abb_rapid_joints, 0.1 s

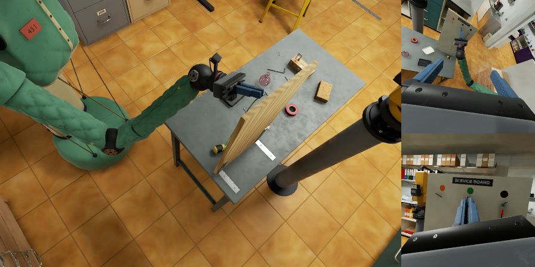R joints 35 0 -23 105 -62 -48 -152, 913 -96 454, 86 -30 41, -45 -84 32, 5. L joints 76 53 -18 125 -77 87 44, 565 244 713, 48 -71 -51, -61 -69 38, 110. Torso joints 650. Camera 810 -513 1022, -4 40 -92, 96 26 7
T_ROB_R: MoveAbsJ [35.3,0.3,-23.2,105.3,-61.7,-47.6,-151.8], vmax, fine, tool0;
T_ROB_R: g_MoveTo 4.8;
T_ROB_L: MoveAbsJ [76.4,53.2,-17.6,124.9,-76.9,87.5,43.7], vmax, fine, tool0;
T_ROB_L: g_MoveTo 110.0;
Set_torso [650.2];

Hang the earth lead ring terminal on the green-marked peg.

T_ROB_R: MoveAbsJ [35.4,0.6,-23.0,104.6,-61.8,-47.2,-151.1], vmax, fine, tool0;
T_ROB_R: g_MoveTo 0.2;
